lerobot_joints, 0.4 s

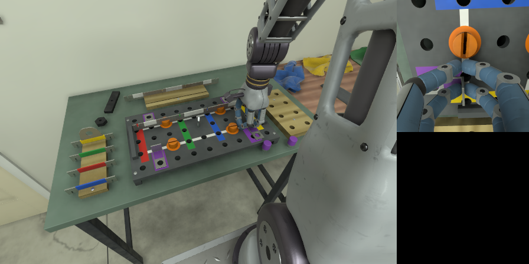R joints 20 14 132 0 33 -19, 659 -135 29, 1 0 -100, 100 -2 1, 0, tips 18 -7 146, 18 6 145, -18 8 147, -18 -8 146. Torso joints 373. Camera 300 163 461, 64 -23 -73, -34 -94 0
{"j1.pos": 20.3, "j2.pos": 14.4, "j3.pos": 131.9, "j4.pos": -0.1, "j5.pos": 33.2, "j6.pos": -18.9, "grip.pos": 0, "thumb_x.pos": 18.3, "thumb_y.pos": -7.5, "thumb_z.pos": 146.1, "index_x.pos": 18.4, "index_y.pos": 5.6, "index_z.pos": 145.5, "middle_x.pos": -18.4, "middle_y.pos": 7.9, "middle_z.pos": 146.6, "ring_x.pos": -18.4, "ring_y.pos": -7.7, "ring_z.pos": 146.5, "t1.pos": 372.7}

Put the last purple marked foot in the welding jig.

{"j1.pos": 20.3, "j2.pos": 14.3, "j3.pos": 131.9, "j4.pos": -0.2, "j5.pos": 33.3, "j6.pos": -18.9, "grip.pos": 8, "thumb_x.pos": 18.2, "thumb_y.pos": -14.1, "thumb_z.pos": 146.1, "index_x.pos": 18.4, "index_y.pos": 13.9, "index_z.pos": 146.4, "middle_x.pos": -18.4, "middle_y.pos": 13.9, "middle_z.pos": 146.5, "ring_x.pos": -18.4, "ring_y.pos": -13.8, "ring_z.pos": 146.5, "t1.pos": 372.7}
